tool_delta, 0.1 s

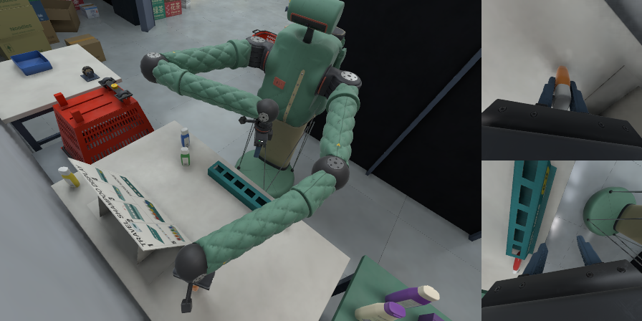R 161 718 670, 0 100 0, 9 0 100, 58. L -44 815 166, 0 100 1, -95 0 31, 26. Base. Camera 891, 10 76 64, 99 -12 0

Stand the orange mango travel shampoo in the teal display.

R500500500 L481492483500500489494 B500500500
